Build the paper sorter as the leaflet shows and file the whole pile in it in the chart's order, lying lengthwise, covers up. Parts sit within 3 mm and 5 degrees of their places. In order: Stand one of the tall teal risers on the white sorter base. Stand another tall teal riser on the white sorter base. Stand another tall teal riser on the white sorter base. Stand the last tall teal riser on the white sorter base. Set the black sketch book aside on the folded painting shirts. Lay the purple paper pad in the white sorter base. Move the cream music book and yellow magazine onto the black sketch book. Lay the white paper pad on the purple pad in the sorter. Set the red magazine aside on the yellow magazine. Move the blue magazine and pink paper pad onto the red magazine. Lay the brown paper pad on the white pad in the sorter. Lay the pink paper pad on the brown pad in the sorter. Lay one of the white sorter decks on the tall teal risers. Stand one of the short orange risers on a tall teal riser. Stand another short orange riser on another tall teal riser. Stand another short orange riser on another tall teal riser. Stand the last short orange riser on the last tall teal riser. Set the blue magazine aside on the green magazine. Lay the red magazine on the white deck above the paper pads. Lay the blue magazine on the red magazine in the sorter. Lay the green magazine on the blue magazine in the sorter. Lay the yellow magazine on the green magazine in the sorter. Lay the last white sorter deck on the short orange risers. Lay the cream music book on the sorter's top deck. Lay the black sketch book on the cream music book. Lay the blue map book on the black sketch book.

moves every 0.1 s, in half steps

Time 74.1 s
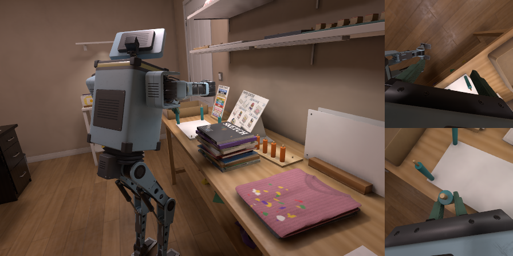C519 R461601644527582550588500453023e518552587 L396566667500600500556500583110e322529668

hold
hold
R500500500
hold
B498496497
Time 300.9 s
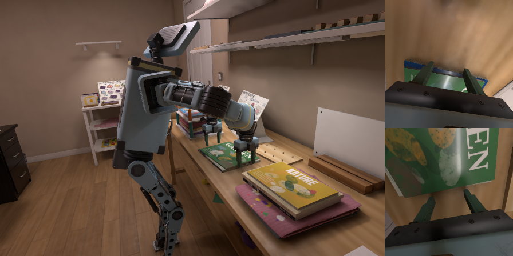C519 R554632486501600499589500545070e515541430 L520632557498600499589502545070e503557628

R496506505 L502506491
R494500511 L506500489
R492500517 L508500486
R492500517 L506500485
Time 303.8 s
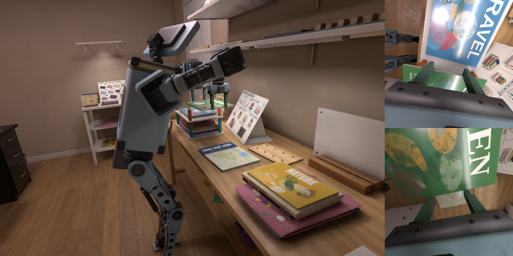C519 R530574547502600494593501537070e538509474 L503575616497600503592501538070e470527682

R465488616509500502500e511478608 L483488585494500498500
R462488617509500502500 L482490587494500498500
R461490618 L482492587494500498500e403506542
R461494618509500502500 L482496587494500498500
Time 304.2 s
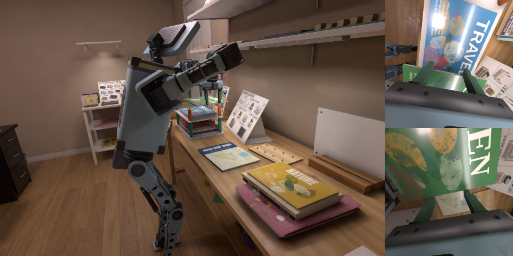C519 R524572566501600494594501535070e539505497 L498573635498600503593501537070e449530693

R462500617509500502500 L481500586493500500500
R461504616e481502601 L481504586493500500500
R459506617510500500500e474504601 L478508586496500499500
R459508614e469508597 L477510583496500499500
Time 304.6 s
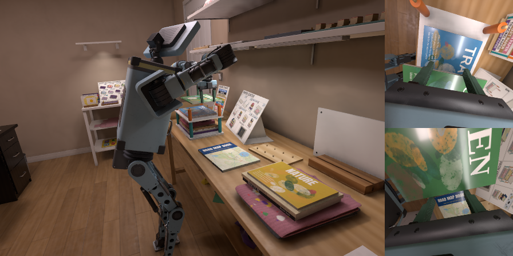C519 R517574590501600494594501534070e535506520 L492574660498600503594501535071e430533697

R462508607 L479512574
R466508595509500502500 L485510564494500498500
R472504577 L489506544
R478500556 L495502524
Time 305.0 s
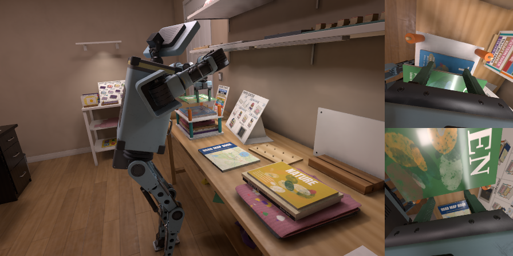C519 R511576607501600494595501533070e529510536 L487577677498600502594501534071e417536698

R485498536 L500500503
hold
hold
hold
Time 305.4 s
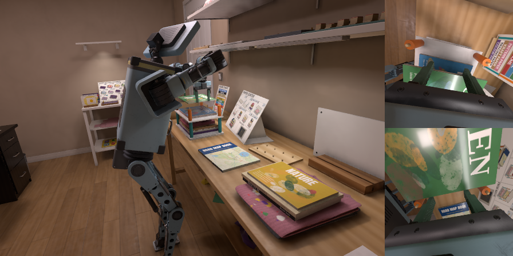C519 R511577610501600494594501533070e528510539 L486577680498600503594501534071e415536698

R486512515 L505514484494502498500
R485530514 L502532481
R488548513509498502500e505518504 L503552480494502498500
R489558514e503522510 L506564482
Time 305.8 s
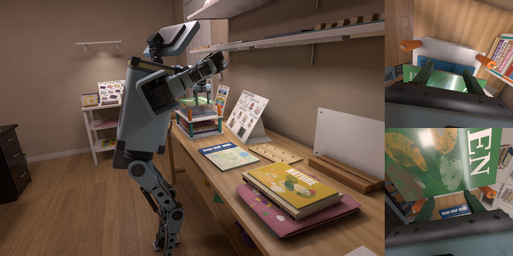C519 R510583609502600495595500532070e529513539 L486584679498600503594501533071e414537698

R491564516 L506566482
R492558517507498500500 L506560482
R492544517 L506548482
R491530516 L505532484
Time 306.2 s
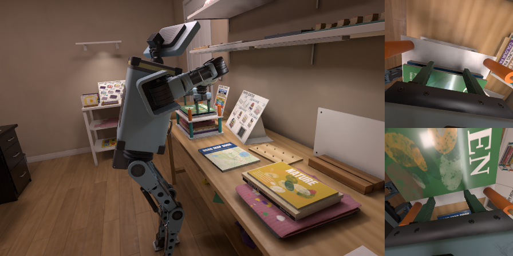C519 R510596609502600494595500532070e529520541 L486597679498600503594501533071e414540698

R493514512 L504516485
R496504509 L504506488493502500500
R497502508 L503504490
hold
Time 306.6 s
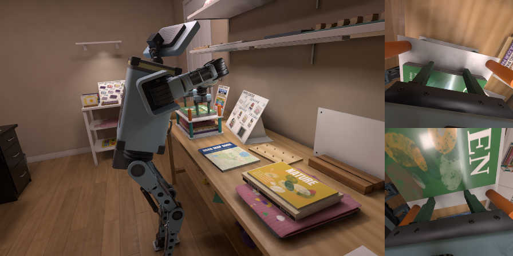C519 R510598609502600496595500532070e530521541 L486599679498600502594501533071e413540697

hold
R499500502 L501502496
R501498496 L498498503
R503494490 L497492510
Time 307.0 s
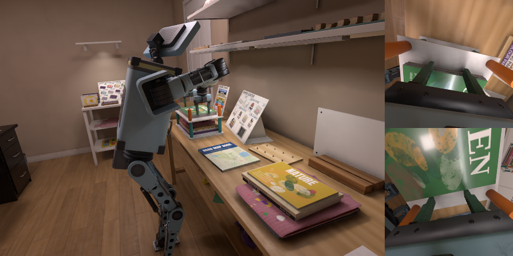C519 R510598609501600497594500533070e531521540 L486599680499600501594501533070e413540697

R506486485 L495486514
R508476483e506478479 L497476508
R512466481e505472476 L501466498500500500460
R527462470500498500500 L510464477
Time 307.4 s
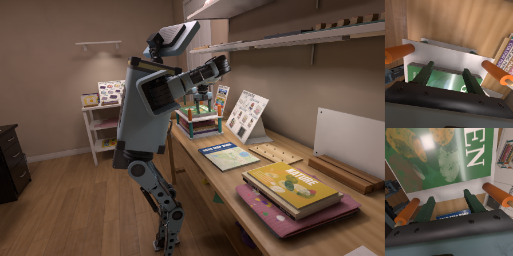C519 R511593605501600498594499533070e532516535 L485593681499600500594501533064e412539697

R544466455500496500460 L519468452500498500500
R554474438502496501500 L531474426500496500500
R557484425502496501500e530488417 L539484409500494500500e570490503
R557492418500494500500e525490414 L541492403498494499500
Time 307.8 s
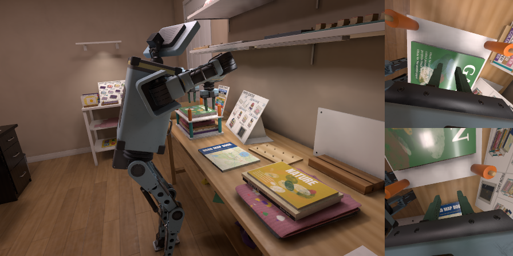C519 R522588593501600499593499536033e538513520 L492588666499600500594501535030e423538698

R555496414500494500500e520494410 L539494402498494499500
R552500411499494502500e517500408 L540500400498492499500
R552500411499492502500e511504408 L540502400498492499500
R550506410499492502500e507508408 L539504399498492499500
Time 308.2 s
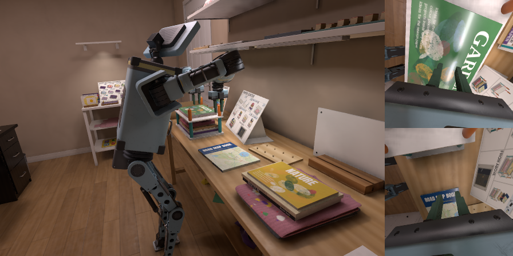C519 R534587573501600499591500541030e542513499 L500588645499600499591501540030e444537695

R551502413500492500500 L540502400498492499500
R547508410500492500500 L539508399498494499500
R549506412500492500500 L540506400498494499500
R549510412500492500500e485510416 L539508402498492499500
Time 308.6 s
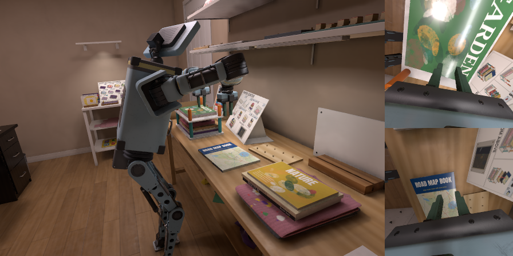C519 R545588554501600500589500547030e541516479 L509589623499600499589501545030e466537685

R549514412500492500500 L539512402498492499500
R551516413500494500500 L539516402498492499500e583502430
R552520414500494500500 L541520403498492499500e575502427
R553526417500492500500 L542524404498494499500e569510422
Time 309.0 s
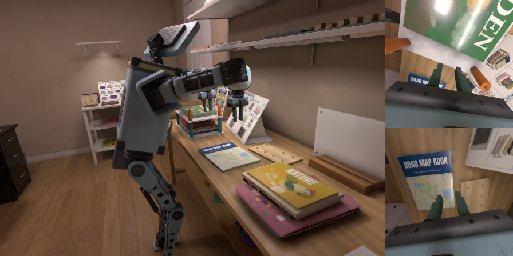C519 R556592535500600500586500551030e537520462 L518592601499600499586501551030e485538670

R551530419500492500500 L541528406497494500500e561516419
R552536421500494500500 L541536408497492500500
R552540424500494500500 L542542411498494499500
R552546424500494500500e484526468 L542544414498494499500
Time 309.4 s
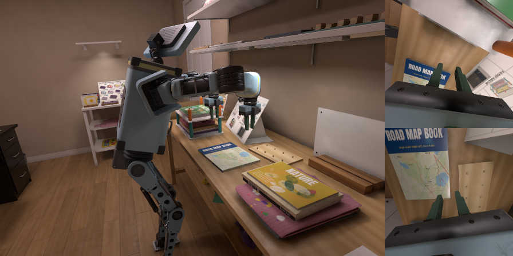C519 R568600517500600500583500556030e532526451 L528600581499600498583502555030e497542651

R553546427501494498500e485520474 L542544414498494499500
R547540435501496498500e490516483 L537542420
R541534443500498500500 L533538432498498499500
R530526457 L524528451498498499500
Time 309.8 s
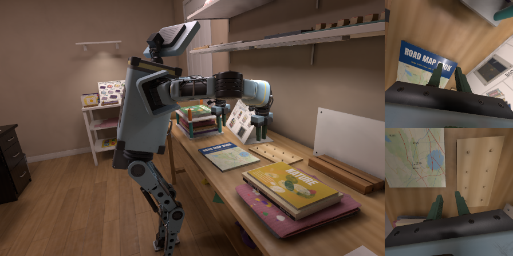C519 R578609502500600500581500559030e530531446 L536609564499600498581503558030e503548633

R522516471 L517518468
R510508487 L509510484
R502502497
hold
